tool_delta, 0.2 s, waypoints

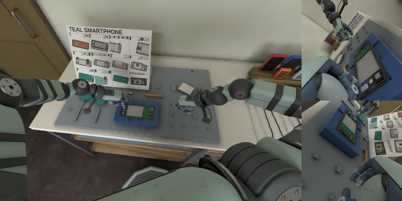R 150 573 309, -1 100 1, -89 -1 46, 9, tips 15 24 91, 15 55 92, 5 36 62, -8 34 55. L -136 564 334, 28 96 4, -96 28 -9, 0, tips 18 -37 67, 15 -41 105, 5 -36 62, -8 -33 56. Base. Head -18 57. Camera 631, 0 84 54, 100 0 0

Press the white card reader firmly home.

R485460505501500474499t500500500m500500500r500500500 L500500500500500500501t500500500i500500500m500500500r500500500 B500500500 E501500
